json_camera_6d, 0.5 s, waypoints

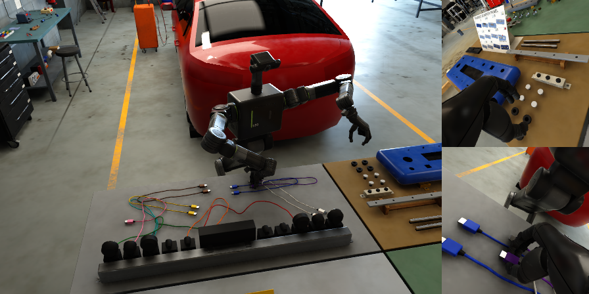R 179 203 1822, -10 84 54, -18 -54 82, 13, tips 15 30 124, 24 58 125, 6 58 124, -10 40 59, -21 40 53. L 719 -30 1780, -3 90 44, -89 -22 39, 45, tips 15 -17 124, 23 -76 125, 6 -77 125, -10 -40 66, -22 -39 60. Base. Camera 1191, -3 -84 -55
{"right": {"position": [0.179, 0.203, 1.822], "rotation": [-0.979, 0.015, -0.201, -0.177, -0.545, 0.820], "gripper": 0.013, "thumb": [0.015, 0.030, 0.124], "index": [0.024, 0.058, 0.125], "middle": [0.006, 0.058, 0.124], "ring": [-0.010, 0.040, 0.059], "little": [-0.021, 0.040, 0.053]}, "left": {"position": [0.719, -0.030, 1.780], "rotation": [-0.446, 0.382, -0.809, -0.895, -0.222, 0.388], "gripper": 0.045, "thumb": [0.015, -0.017, 0.124], "index": [0.023, -0.076, 0.125], "middle": [0.006, -0.077, 0.125], "ring": [-0.010, -0.040, 0.066], "little": [-0.022, -0.039, 0.060]}, "base": [0.000, 0.000, 0.000]}

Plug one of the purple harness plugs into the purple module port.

{"right": {"position": [0.180, 0.194, 1.816], "rotation": [-0.978, 0.012, -0.206, -0.180, -0.539, 0.823], "gripper": 0.000, "thumb": [0.018, 0.058, 0.113], "index": [0.021, 0.045, 0.120], "middle": [0.006, 0.049, 0.119], "ring": [-0.010, 0.042, 0.057], "little": [-0.021, 0.042, 0.051]}, "left": {"position": [0.719, -0.030, 1.780], "rotation": [-0.446, 0.382, -0.810, -0.895, -0.222, 0.388], "gripper": 0.044, "thumb": [0.015, -0.017, 0.124], "index": [0.024, -0.076, 0.125], "middle": [0.006, -0.077, 0.125], "ring": [-0.010, -0.040, 0.066], "little": [-0.021, -0.039, 0.060]}, "base": [0.000, 0.000, 0.000]}
